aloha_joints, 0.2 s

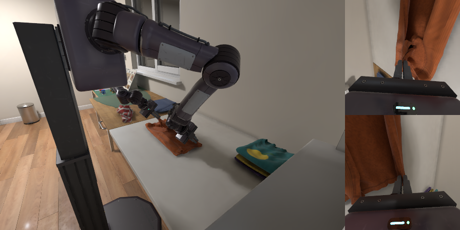R joints 69 41 -134 107 7 -59 26, 444 -160 845, 66 -1 -75, 75 0 66, 4. L joints 28 53 -98 120 44 -61 -36, 380 142 894, 66 -1 -75, -75 0 -66, 3. Torso joints 856. Base. Camera -63 -700 1305, 51 77 -39, 83 -56 -1
[0.490, 0.919, -1.712, 2.096, 0.774, -1.068, -0.620, 0.03, 1.211, 0.709, -2.334, 1.860, 0.118, -1.030, 0.455, 0.03, 0.856, 0.000, 0.000, 0.000]

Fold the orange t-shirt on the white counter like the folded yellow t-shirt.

[0.482, 0.870, -1.798, 2.033, 0.940, -1.011, -0.697, 0.05, 1.196, 0.682, -2.389, 1.841, 0.257, -1.050, 0.388, 0.05, 0.855, 0.000, 0.000, 0.000]
